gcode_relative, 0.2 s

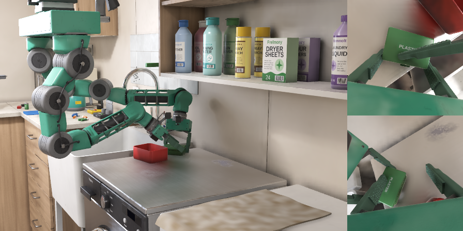R 457 -229 899, 74 -22 -64, -31 -95 -3, 102. L 485 -161 864, -25 -22 -94, -65 76 0, 95. Base. Camera -487 -1855 1333, 49 86 -16, 87 -49 0

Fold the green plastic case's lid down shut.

T1 G91 G1 X0.2 Y-0.1 Z-4.4 A-0.3 B0.2 C0.0 S104.0
T2 G91 G1 X0.0 Y0.0 Z0.0 A0.0 B0.0 C0.0 S89.9
